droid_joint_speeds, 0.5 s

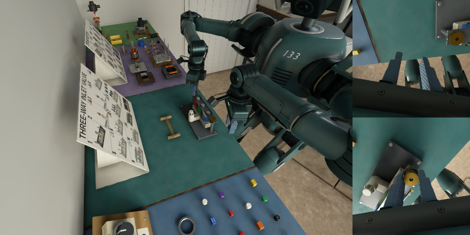R joints 92 54 -91 131 -89 89 -59, 335 -181 96, 1 0 -100, -69 -72 0, 25. L joints 104 37 -95 128 -79 86 -110, 320 100 132, 0 0 -100, -36 -93 0, 33. Torso joints 386. Base. Camera 636 442 617, -22 -67 -71, -94 34 -3

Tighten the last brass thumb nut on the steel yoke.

[-0.02, 0.00, 0.02, 0.00, 0.00, 0.01, 0.71, 0.86, 0.00, 0.00, 0.00, 0.00, 0.00, 0.00, 0.00, 0.70, 0.000, 0.000, 0.000, 0.000]
